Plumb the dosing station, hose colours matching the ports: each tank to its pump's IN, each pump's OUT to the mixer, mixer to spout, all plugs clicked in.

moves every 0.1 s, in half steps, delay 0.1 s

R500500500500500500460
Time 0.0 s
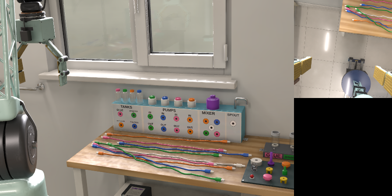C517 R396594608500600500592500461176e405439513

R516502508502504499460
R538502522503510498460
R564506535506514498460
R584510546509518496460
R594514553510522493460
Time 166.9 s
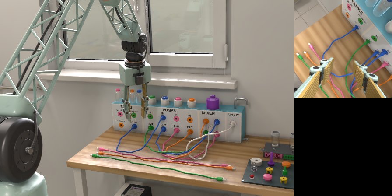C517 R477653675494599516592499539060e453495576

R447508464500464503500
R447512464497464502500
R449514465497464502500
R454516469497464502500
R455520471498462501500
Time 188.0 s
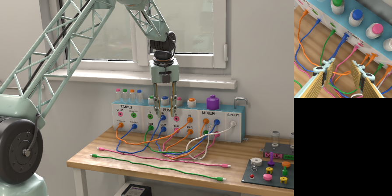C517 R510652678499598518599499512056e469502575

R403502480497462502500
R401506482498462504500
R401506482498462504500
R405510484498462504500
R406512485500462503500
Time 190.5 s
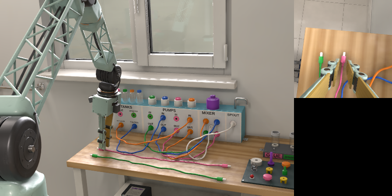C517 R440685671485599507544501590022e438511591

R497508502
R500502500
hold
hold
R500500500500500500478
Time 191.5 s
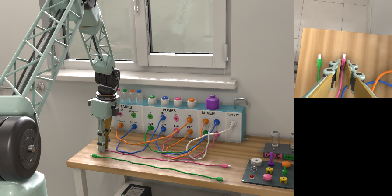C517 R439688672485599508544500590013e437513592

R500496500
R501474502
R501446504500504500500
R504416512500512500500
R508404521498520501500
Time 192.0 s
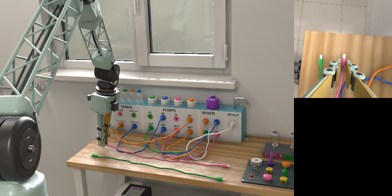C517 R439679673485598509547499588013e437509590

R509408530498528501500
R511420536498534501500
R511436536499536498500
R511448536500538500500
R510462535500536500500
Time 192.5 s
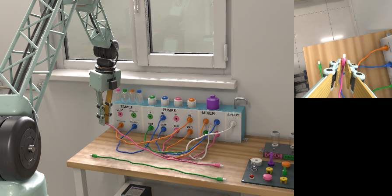C517 R442657681488599512571500571013e435498583

R510470535502536499500
R507478534502536499500
R508482531502536499500
R510488532502536499500
R509494533502538499500
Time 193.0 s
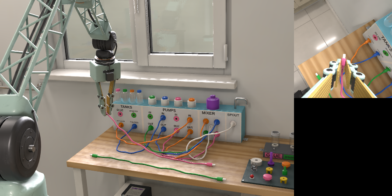C517 R444650690493599515591500542013e434498583

R507498534502536499500
R506502533502536499500
R507508534502536499500
R507514534502536499500
R508516536502536499500
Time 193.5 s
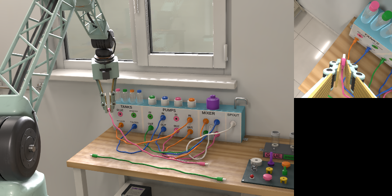C517 R446651700498599516600500508013e432503587

R509518537502536499500
R510526542503538498500
R512532545503536498500
R514542551503534498500
R517548552502530499500
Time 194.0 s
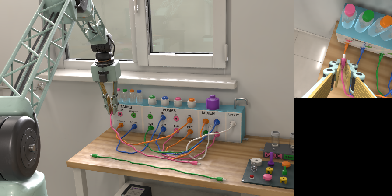C517 R449657711505599515596500473013e431516594

R515546546504520499500
R512534531504508499500
R506516515504502499500
hold
hold
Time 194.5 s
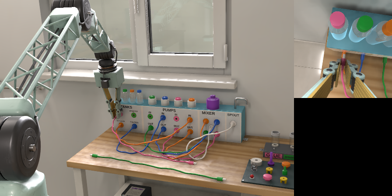C517 R452666720507599515592500460013e432532601

hold
R503502508500502500500
R505500514
R508502519
R509502520
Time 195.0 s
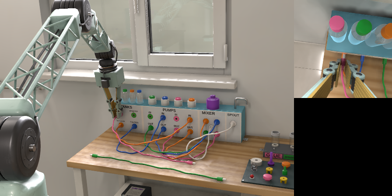C517 R453666722507599515591500460013e432533602

R511500522
R510498525
R511498526504500499500
R511498529508500497500
R510496525
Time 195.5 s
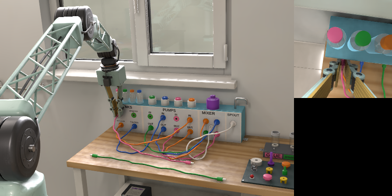C517 R454666725506599513591500459013e433541604

R509496523
R509498523
R508498521
R502502506506500498500
R498504494
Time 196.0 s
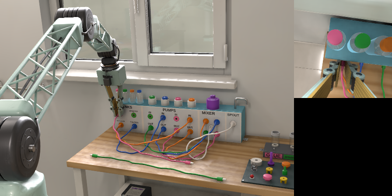C517 R455666725507599514591499460013e433542604

R496504491
hold
hold
hold
R498502494498500501510
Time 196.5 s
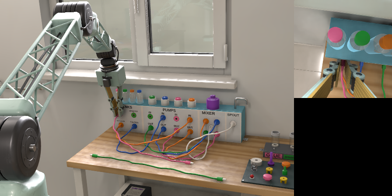C517 R454666725508598517591500460013e432536603

hold
R498500494
hold
R499496498
R500492497
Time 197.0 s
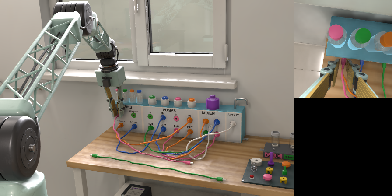C517 R454666724507598516592500460023e432536603

R499474488500504500500
R499454474500510500500
R508444455500520500500
R521454443498532501500
R535472439496538501500
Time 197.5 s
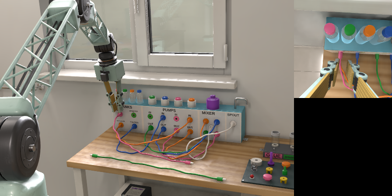C517 R455656717509598516586500449023e432525598

R541486437496538501537
R548494432497538500500
R552494429497538500500
R557496421496538501500
R562500417496538501500
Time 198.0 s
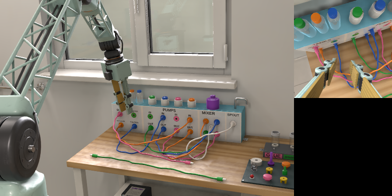C517 R468652699514598512562501422049e436509590

R564500413497538500500
R567500411497538500500
R567500411496536501500
R569504410496536501500
R568506413494536499500
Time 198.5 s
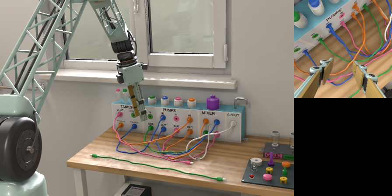C517 R485653674516598507531502405060e446497580

R568508413494536499500
R566510414497538500500
R565512415497538500500
R562516422497538500500
R556522431494538499500
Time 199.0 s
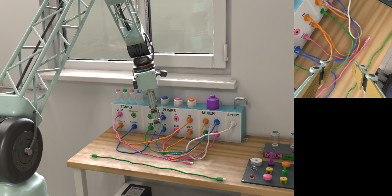C517 R504655651517599501496502400060e457490571

R553526436494538499500
R549532441497538500500
R545540449499536498500
R543546457499532498500
R532544470497522500500
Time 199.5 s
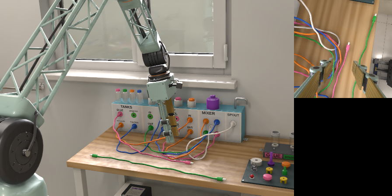C517 R517664634516599494461501408060e468492568

R523534481497512500500
R510520493
R503508498
R500498500500500497500
hold
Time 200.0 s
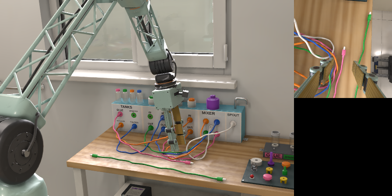C517 R522671631515599492454500411060e473498570

hold
R505516497500500500462
R511532492
R519548489
R524554488
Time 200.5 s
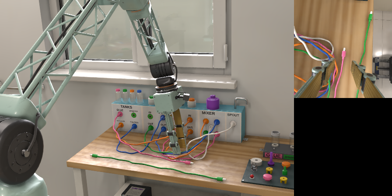C517 R523675630516598492453500411046e474500571

R524554488500498500500
R517542490
R510528493
R508520497
R505510497
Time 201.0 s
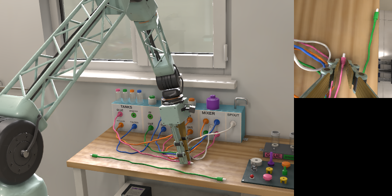C517 R528687627515598491454499411022e480508573

R502504499
R500500500
hold
R500500500500500500478
hold
hold
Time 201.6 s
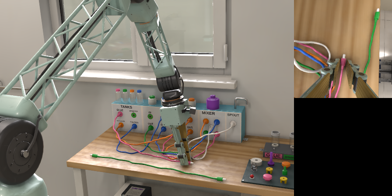C517 R528688627516598492454500411022e481509574

hold
hold
hold
R500496500
R500474503
